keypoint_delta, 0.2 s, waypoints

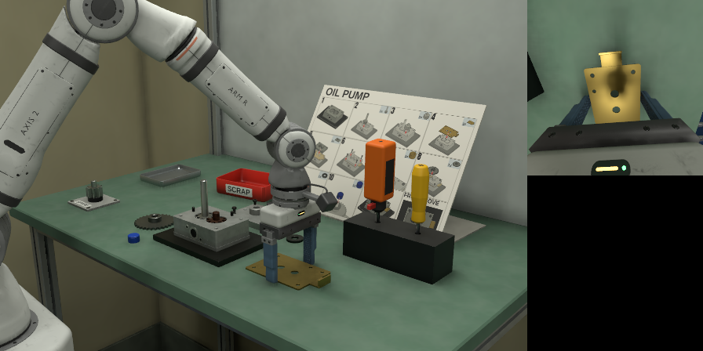R 41 478 1031, 0 100 0, -69 0 -72, 90. Camera 491, -1 29 96, 100 2 0

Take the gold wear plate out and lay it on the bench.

R500501500510500510490500490
